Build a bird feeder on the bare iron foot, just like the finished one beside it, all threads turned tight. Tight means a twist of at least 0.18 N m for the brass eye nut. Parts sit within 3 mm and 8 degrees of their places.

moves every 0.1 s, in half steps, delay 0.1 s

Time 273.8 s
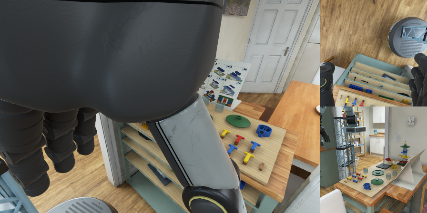C529 R490536274500600500411500545152t500408676i530590678m500590678r470590678e450374331

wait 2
R500498500
Re494504504
Re491508507
Re487512510
Re485512511
Re484514513
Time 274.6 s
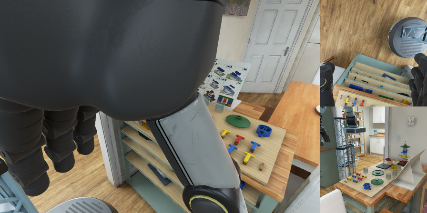C529 R490536274500600500411500545152t500408676i530590678m500590678r470590678e449376332

Re482516512
R500498500e480518513
Re477522515
Re476524516
Re474526516
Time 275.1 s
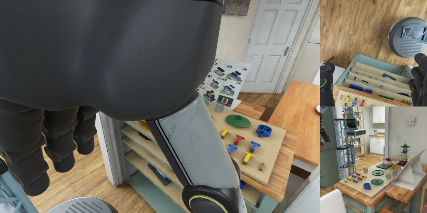C529 R490536274500600500411500545152t500408676i530590678m500590678r470590678e443382336

Re474526516
Re474528516
Re473528513
Re473528513
Re474528511
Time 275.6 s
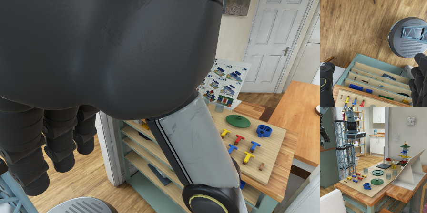C529 R490536274500600500411500545152t500408676i530590678m500590678r470590678e436389340

Re476530512
Re474530511
Re475532509
Re475532509
Re475532509
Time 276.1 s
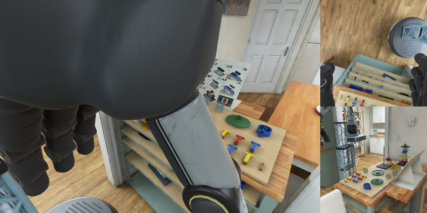C529 R490536274500600500411500545152t500408676i530590678m500590678r470590678e430395342

R500502500e477530508
Re481526505
Re485522505
Re488518504
Re490516503
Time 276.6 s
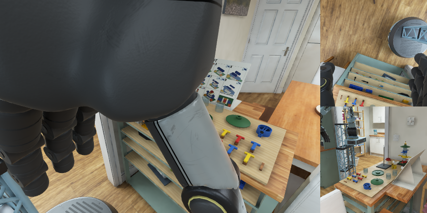C529 R490536274500600500411500545152t500408676i530590678m500590678r470590678e424403344

hold
Re496508500
hold
hold
hold
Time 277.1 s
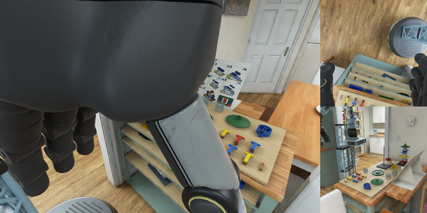C529 R490536274500600500411500545152t500408676i530590678m500590678r470590678e423404345

hold
Ri500501500r500501500
Ri500508497r500508497
Ri500517491r500517491
Ri500528483r500528483
Ri500523485r500523485
Ri500517488r500517488
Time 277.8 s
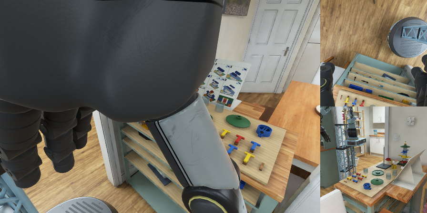C529 R490536274500600500411500545152t500407676i530613666m500590678r470613666e423404345

Ri500508493r500508493
hold
Ri500502498r500502498
R500502504t500503500m500498500
R499504514500498500500t500506500m500494500
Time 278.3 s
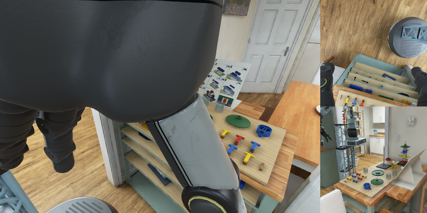C529 R490536274500600500411500545152t500407676i530624657m500590678r470624657e423404345

R498508532501496498500t500509500m500491500
R497516557503492499500t500510500m500490500
R494522579504488500500t500510499m500490499
R496526597505486498500t500509499m500490499
R494530607505484498500t500507500m500490500
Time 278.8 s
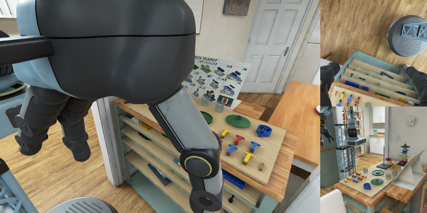C529 R489540287501600502408500539130t500421676i530624657m500575678r470624657e418402349

R494530612505484498500t500506500m500490500
R494530612505484498500t500506500m500490500
R494530612507484498500t500507500m500489500
R493530611506484500500t500508500m500489500
R495530610507484498500t500508500m500489500
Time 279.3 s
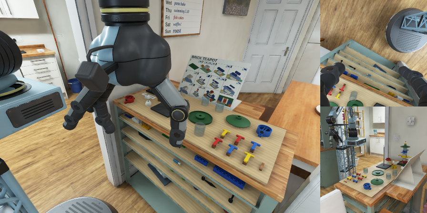C529 R488547313502600506404500527108t500430676i530624657m500561678r470624657e412401353

R495530610507484498500t500509499m500488499
R495530610507484498500t500509499m500488494
R494532612506484500500t500509500m500488489
R494532612506484500500t500509500m500490485e507502514
R495530610507484498500t500509500m500496492
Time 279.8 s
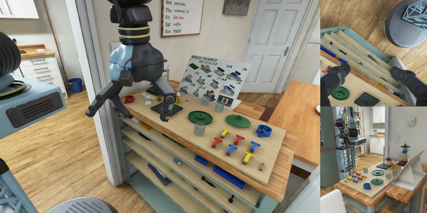C529 R486555342501599511401500513077t500441676i530624657m500541672r470624657e411400358

R495528610507484498500t500510497m500496493
R494530612507484498500t500511492
R494532612506484500500t500511487
R493532609506484500500t500510485
R493532609508484501500t500507496i500499501m500495499r500499501
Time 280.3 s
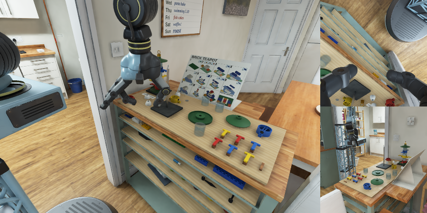C529 R484563370500599515400500499053t500458669i530624657m500534660r470624657e416402364

R491532608509486499500t500496504i500501500m500501500r500501500
R490534608509486499500t500497501m500501500
R487536609508486501500t500501495m500502500e539518526
R487538609508488501500t500506497i500497503m500492497r500497503
R487538609511488500500t500501498i500500499m500501500r500500499
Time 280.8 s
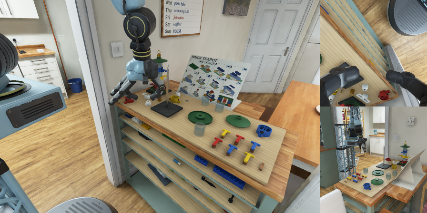C529 R481573402496598521401499484048t500462660i530624658m500533660r470624658e426407374

R485536608511488500500t500500499i500501499r500501499
R485536608510488502500t500500498
R487536609508488501500t500500498m500502501
R490536608508488501500
R490538606510488502500
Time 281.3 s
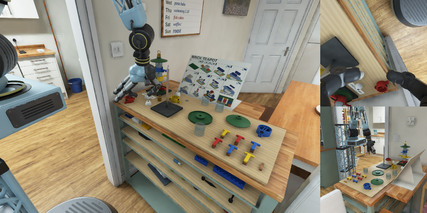C529 R477582430493596526403500474047t500464658i530625657m500534660r470625657e437414385

R497538604512490503500e559542530
R513540602512494503500e566548524
R527540595514496503500
R539538580514500503500
R544534563514502503500
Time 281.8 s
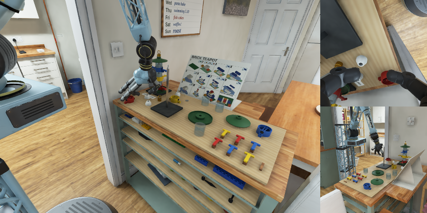C529 R478592453488594533405499468047t500464658i530625657m500534660r470625657e449424393

R537524543510502502500
R524514527508502501500
R513506511
hold
R503498499
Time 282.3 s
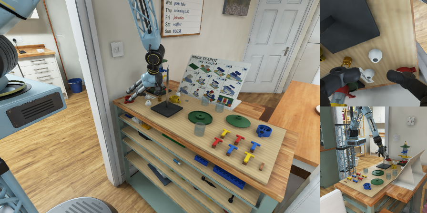C529 R485597464487591540405500469047t500464658i530625657m500534660r470625657e459432394

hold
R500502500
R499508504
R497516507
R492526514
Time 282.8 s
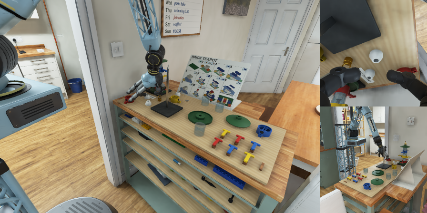C529 R485598465487591540405500469047t500464658i530625657m500534660r470625657e460433394

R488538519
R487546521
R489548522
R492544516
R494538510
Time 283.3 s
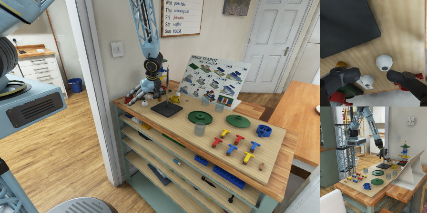C529 R482607469487591540405500469047t500464658i530625657m500534660r470625657e466440397

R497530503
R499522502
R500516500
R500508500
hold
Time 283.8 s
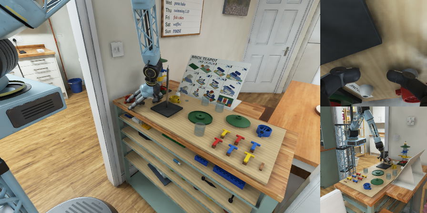C529 R481615470487591540405500469047t500464658i530625657m500534660r470625657e471447398

hold
R500496500
R500488500
R500476500
R498468499e480474496
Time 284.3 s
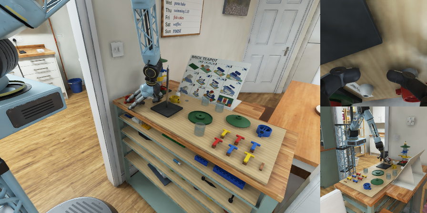C529 R482613470487591540405500469047t500464658i530625657m500534660r470625657e469445398

R495460496
R488456493496496499500
R473458487493492497500
R455466484489488496500
R445476476487488495500
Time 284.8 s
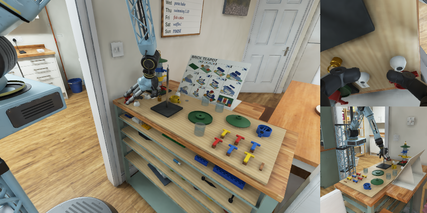C529 R476603468487592536407501464047t500464658i530625657m500534660r470625657e458434400

R446484474485486494500
R457492479486488497500
R471496486490492498500
R486498492
hold
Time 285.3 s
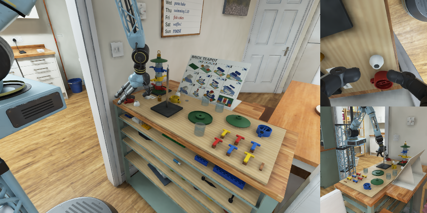C529 R467601463487596527410500457047t500464658i530625657m500534660r470625657e447429407

hold
hold
R499506504
R495512507
R493522512
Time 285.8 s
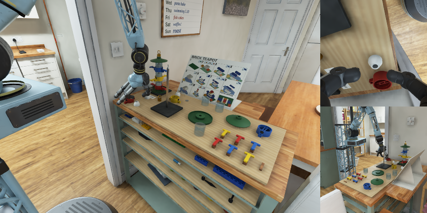C529 R466602463487596526410500457047t500464658i530625657m500534660r470625657e447429408

R491528518
R488536519
R488538519
R490538513
R494534509
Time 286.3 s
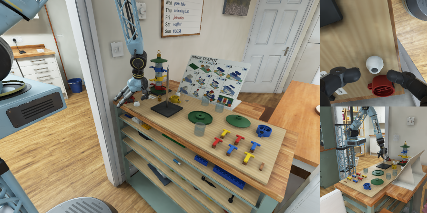C529 R464610468487596526410500457047t500464658i530625657m500534660r470625657e452436413

R497528503
R499520502
R500514500
R500508500
hold
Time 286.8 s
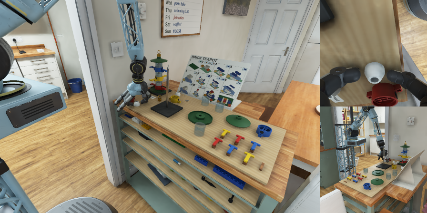C529 R463616468487596526410500457047t500464658i530625657m500534660r470625657e456441414

hold
Rt500502500m500497500
Rt500506500m500493500
Rt500509500m500490500
Rt500511500m500489500
Rt500511500m500488500
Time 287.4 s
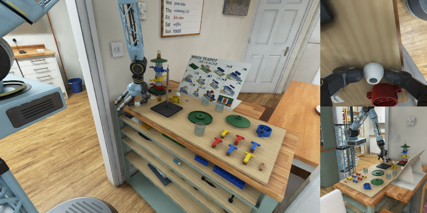C529 R463616468487596526410500457034t500470658i530625657m500527660r470625657e456441413

Rt500499499m500498499
Rt500499498i500497503m500496497r500497503
Rt500500497i500494505m500495496r500494505
Rt500503498i500493506m500494497r500493506
R500498500i500494505m500495499r500494505
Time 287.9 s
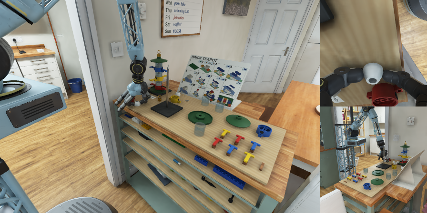C529 R463616468487596526410500457032t500470658i530621661m500525659r470621661e456441413

R500494500i500494505r500494505
R500488500
R497480503
R493474506t500505499m500494498
R483466515i500498501m500493498r500498501
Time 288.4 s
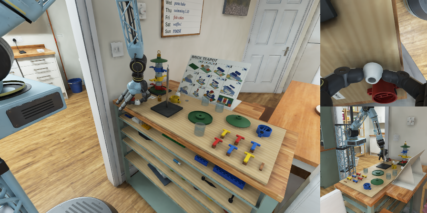C529 R463613469487596526410500457031t500470658i530614666m500525660r470614666e454439413

R473456526t500506498i500497502m500492497r500497502e435464524
R461450538i500496502r500496502e421462531
R455452549i500494504r500494504e421466531
R458462546i500493504r500493504e432474529
R466478536i500492504r500492504e443486529
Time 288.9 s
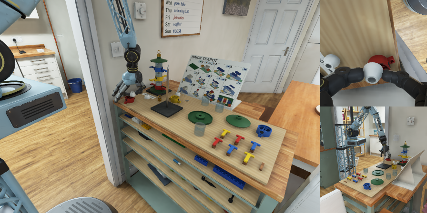C529 R454601477487596526410500457030t500471658i530608670m500524660r470608670e439430418

R477490525e463494524
R489502513i500494503r500494503e486502514
R499506504i500494503r500494503e500504504
Re504504501
hold
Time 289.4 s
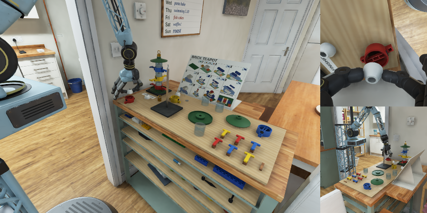C529 R450600482487596526410500457030t500471658i530597675m500524660r470597675e431429423

hold
hold
R499506497
R495512496
R493522497
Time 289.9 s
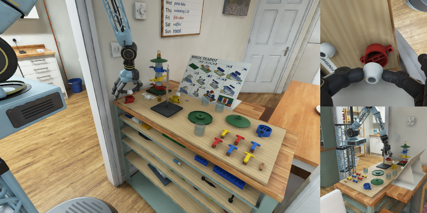C529 R450601481487596526410500457030t500471658i530596676m500524660r470596676e431429423

R493526497
R494528498
R496522499
R498514499
R500510500
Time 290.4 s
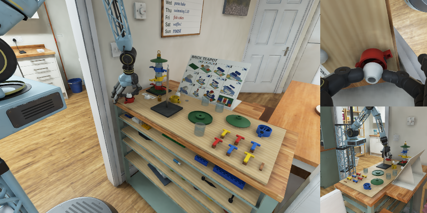C529 R449607481487596526410500457030t500471658i530596676m500524660r470596676e437434425

hold
hold
hold
hold
Rt500503499m500496499
Rt500499500m500499500
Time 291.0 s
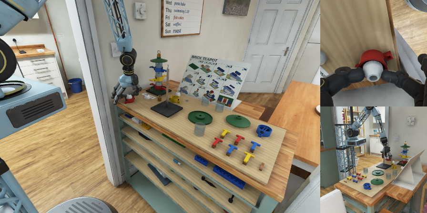C529 R449608481487596526410500457028t500472658i530596676m500523660r470596676e438434425

Rm500501500
hold
Rt500498500i500507497m500504500r500507497
Rt500494500i500517491m500507500r500517491
Rt500492500i500518489m500509500r500518489
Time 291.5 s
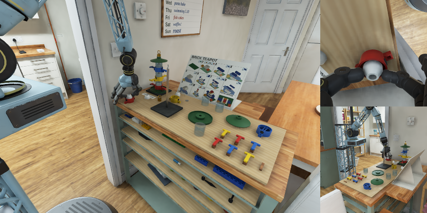C529 R449608481487596526410500457034t500469658i530604673m500527660r470604673e438434425

Rt500494500i500514491r500514491
Rt500497500i500511492r500511492
Ri500510492m500502500r500510492
R500498500
R500494500i500504496r500504496
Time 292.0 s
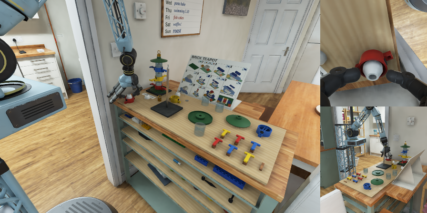C529 R449608481487596526410500457047t500464658i530622659m500534660r470622659e437434425

R500488500
R499480497i500502498r500502498
R501470498
R500464500i500503497r500503497
R499466502i500504496r500504496
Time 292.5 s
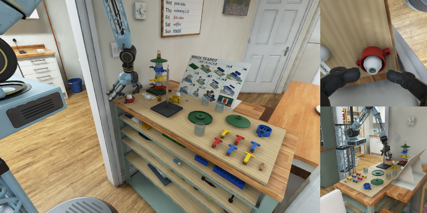C529 R449602481487596526410500457047t500464658i530622660m500534660r470622660e432430423

R499476502
R500486500i500503497r500503497
hold
hold
Ri500503497r500503497
hold
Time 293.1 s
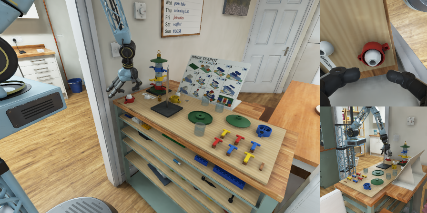C529 R449599481487596526410500457047t500464658i530619662m500534660r470619662e429427423

Rt500498503i500503497m500502503r500503497
Rt500487513i500503497m500514512r500503497
Rt500469520i500503497m500535519r500503497
Rt500452515i500503497m500542515r500503497
R500498500t500460506m500535506
Rt500475499m500521500
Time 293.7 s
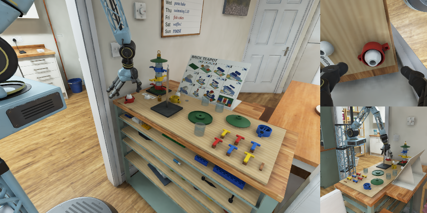C529 R449599481487596526410500457125t500426679i530616664m500574680r470616664e429427423

Rt500488497m500512498
hold
Ri500506495r500506495
R504500495t500502500i500509492m500496500r500509492
R512498485503502499500t500506500m500492500
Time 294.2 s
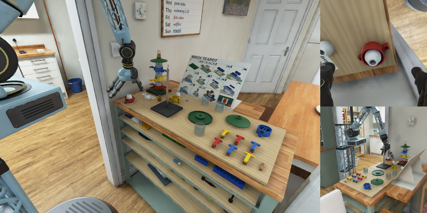C529 R449598481487596526410500457152t500409676i530618663m500589678r470618663e429427422

R525496469503504499500t500509500m500490500
R541494450502508501500t500510500m500490500
R554492433503510503500t500510500m500490500
R565492423506512502500t500508500m500490500
R571492414506512502500t500507500m500489500
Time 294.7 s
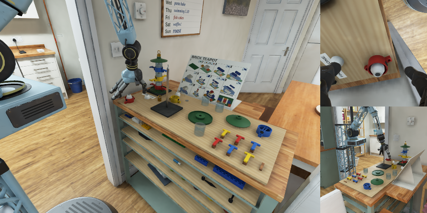C529 R460597468489595530407500463126t500423677i530620661m500572678r470620661e438425411

R571490412504512501500t500506499m500489500e545492430
R571490414504512501500t500507499m500489500
R571490414504512501500t500507499m500489500
R576492418504512501500t500508500m500489500
R580492428504510501500t500509500m500489500
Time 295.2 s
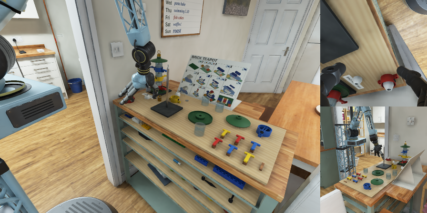C529 R479594446491593535404501474100t500433676i530620661m500555678r470620661e448424394

R588496440506510502500t500509500m500488500
R596498452506510502500t500509500m500489500
R602500461506510500500t500509500m500495500
R603500468506510500500t500509500m500496500e543528472
R605502468508512501500t500509500m500498500
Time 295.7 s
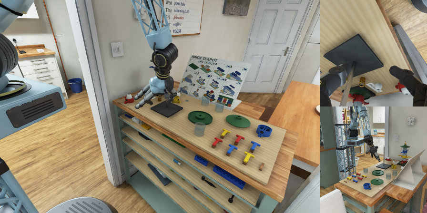C529 R504594434493591540402500482075t500445676i530620661m500543678r470620661e457428387

R609504470510514502500t500510500
R610506473511516500500t500502500m500495499
R609508474511516500500t500510499i500502498m500483497r500502498
R607510474512516498500t500502500i500505495m500501500r500505495
R609510474512518498500t500502500i500505495m500503501r500505495
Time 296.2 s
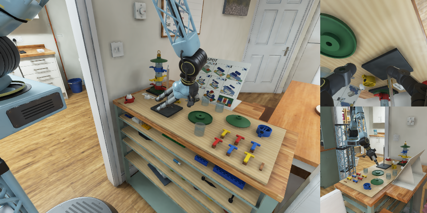C529 R529595427496588548400499493055t500454676i530619662m500533677r470619662e468437382

R601508478512518498500t500501500i500505496m500509501r500505496
R592506480510516497500
R571506483508512497500i500505496r500505496
R548504489505508498500i500504496r500504496
R526502495
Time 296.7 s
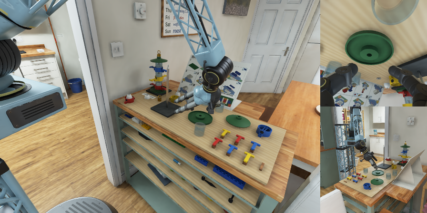C529 R552597422503584555400500506062t500456676i530623659m500541678r470623659e478448376

R511500500503502499500
R502500501
hold
hold
hold
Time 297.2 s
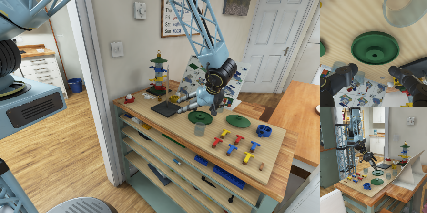C529 R555597422504583556400500507062t500456676i530625657m500541678r470625657e480449375

R500506504
R500512511
R499524519
R499532523
R498540521e518528503
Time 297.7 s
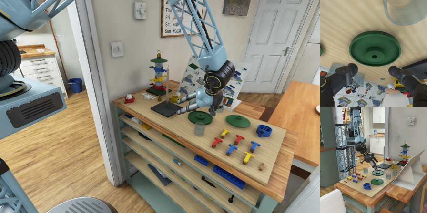C529 R555601425504583556400500507062t500456676i530625657m500541678r470625657e482452376

R500542515e520528499
R501536509e516524498
R498528506
R499518502
R501510498
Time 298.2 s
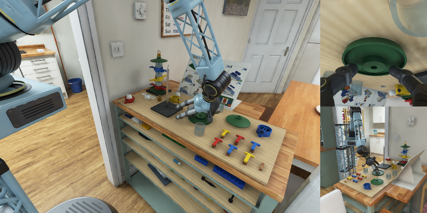C529 R555610428504583556400500507062t500456676i530625657m500541678r470625657e485458376

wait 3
Rt500503500m500497500
Rt500507500m500493500
Rt500510500m500490500
Rt500512500m500488500
Rt500512500m500498500
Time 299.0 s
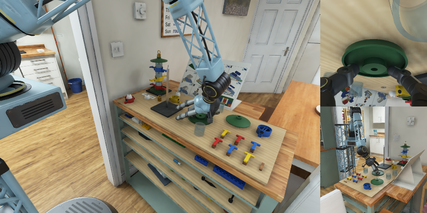C529 R555610427505583556400500507053t500460676i530625657m500536678r470625657e486459376

Rt500501499i500499501m500497499r500499501
Rt500504498i500495505m500489497r500495505
R497504501t500508497i500493506m500481495r500493506
R498502499t500510497i500493506m500481495r500493506
R498498499t500512497i500492506m500480495r500492506
